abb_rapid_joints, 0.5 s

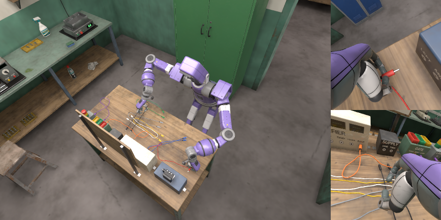R joints 79 98 -68 132 48 -51 83, 423 -351 944, 10 22 -97, 91 -42 0, 11, tips 17 28 106, 18 66 108, 7 44 74, -10 40 66. L joints 93 41 -71 79 60 -94 130, 585 253 865, 11 -41 -90, 5 -91 42, 0, tips 18 -36 105, 19 -56 107, 7 -45 63, -10 -43 56. Torso joints 425. Base. Camera 1070 532 2427, -43 -40 -81, -60 80 -8
T_ROB_R: MoveAbsJ [79.1,97.5,-68.4,132.5,48.0,-50.6,83.0], vmax, fine, tool0;
T_ROB_R: g_MoveTo 11.1;
T_ROB_R: Set_thumb [17.2,28.4,106.2];
T_ROB_R: Set_index [17.6,65.6,107.8];
T_ROB_R: Set_middle [6.5,43.5,74.5];
T_ROB_R: Set_ring [-9.9,39.9,65.5];
T_ROB_L: MoveAbsJ [93.0,41.2,-71.0,78.5,60.3,-93.9,130.0], vmax, fine, tool0;
T_ROB_L: g_MoveTo 0.0;
T_ROB_L: Set_thumb [18.0,-36.3,105.3];
T_ROB_L: Set_index [18.8,-56.0,107.2];
T_ROB_L: Set_middle [6.6,-44.9,63.0];
T_ROB_L: Set_ring [-9.8,-43.0,56.0];
Set_torso [425.2];
Set_base [0.0,0.0,0.0];

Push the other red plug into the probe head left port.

T_ROB_R: MoveAbsJ [79.1,97.6,-68.5,132.4,48.1,-50.5,83.0], vmax, fine, tool0;
T_ROB_R: g_MoveTo 11.2;
T_ROB_R: Set_thumb [17.1,27.9,106.5];
T_ROB_R: Set_index [17.3,65.6,107.6];
T_ROB_R: Set_middle [6.5,43.6,73.8];
T_ROB_R: Set_ring [-9.7,40.7,65.0];
T_ROB_L: MoveAbsJ [93.5,37.9,-70.9,71.6,58.9,-91.1,126.9], vmax, fine, tool0;
T_ROB_L: Set_thumb [20.8,-53.6,95.6];
T_ROB_L: Set_index [22.9,-38.0,93.3];
T_ROB_L: Set_middle [6.6,-45.0,63.1];
T_ROB_L: Set_ring [-9.8,-42.6,55.9];
